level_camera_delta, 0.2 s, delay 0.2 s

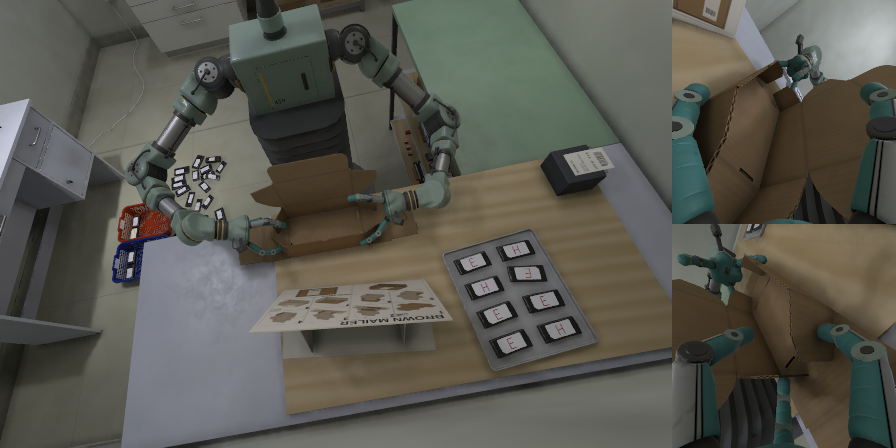R -297 870 391, 86 50 13, -49 87 -8, 83, tips 0 -46 147, 45 25 149, -44 25 149. L -52 849 430, -99 9 -15, -9 -100 -1, 142, tips 0 93 140, 79 -45 140, -80 -46 140. Base. Camera 1785, -12 90 42, 99 13 0

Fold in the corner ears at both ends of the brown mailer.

R506503502500500500456t500513500i485491499m515492498 L500500500500500500500t500500500i499500500m501500501 B500500500
